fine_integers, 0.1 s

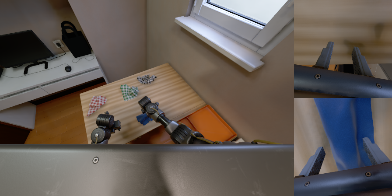R 460 -11 28, 6 -13 -99, -89 -46 0, 80. L 303 233 82, 0 0 -100, 21 -98 0, 40. Base. Head 0 58. Camera 119 0 825, 53 0 -85, 0 -100 0
46039,-1118,2800,26098,-15956,1796,7991,30281,23259,8194,31210,3387,-9,3970,0,0,0,1,10135

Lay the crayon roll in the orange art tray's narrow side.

46066,-1152,1796,26106,-15970,1804,7991,30279,23256,8197,31210,3387,-10,3970,4,-1,-5,-4,10135
